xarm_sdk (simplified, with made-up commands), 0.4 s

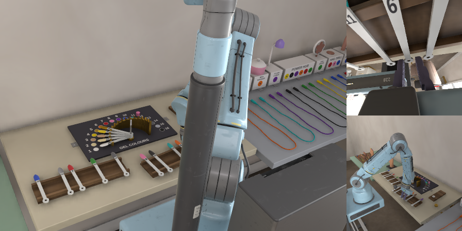R 334 -144 832, -37 -3 -93, 7 -100 0, 22. Base. Camera -444 513 1679, 68 -48 -56, -53 -84 8
arm.set_servo_cartesian([333.9, -143.6, 832.2, 179.9, 21.8, 3.9])
arm.set_gripper_position(259)
base.move(0.0, 0.0, 0.0)

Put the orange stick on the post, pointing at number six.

arm.set_servo_cartesian([333.9, -143.6, 832.4, 179.7, 21.5, 3.9])
arm.set_gripper_position(0)
base.move(0.0, -0.1, 0.0)
